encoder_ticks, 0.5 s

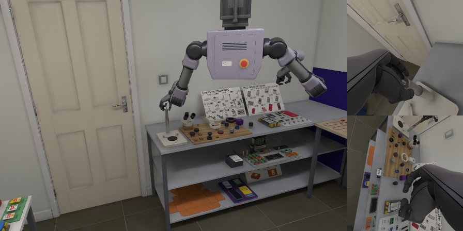R joints 11 44 126 66 -95 -60, 458 -353 1213, 34 -25 -91, 11 97 -23, 4, tips 15 33 108, 22 60 109, 5 44 74, -11 40 66, -27 38 59. L joints 6 22 85 -14 -90 89, 423 530 1010, 1 -1 -100, 3 -100 1, 31, tips 15 -24 125, 23 -70 125, 5 -70 125, -11 -40 66, -27 -37 59. Torso joints 762. Base. Camera -1480 -14 1639, 92 23 -33, 23 -97 -5
2171,2552,3478,2796,968,1362,4,15,33,108,22,60,109,5,44,74,-11,40,66,-27,38,59,2116,2304,3012,1886,1021,3064,31,15,-24,125,23,-70,125,5,-70,125,-11,-40,66,-27,-37,59,762,0,0,2048

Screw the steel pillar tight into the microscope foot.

2171,2552,3477,2798,969,1362,4,15,32,109,22,61,109,5,44,74,-12,40,65,-27,38,59,2203,2278,2908,1861,910,3219,31,15,-24,125,23,-70,125,5,-70,125,-11,-40,66,-27,-37,59,762,0,0,2048
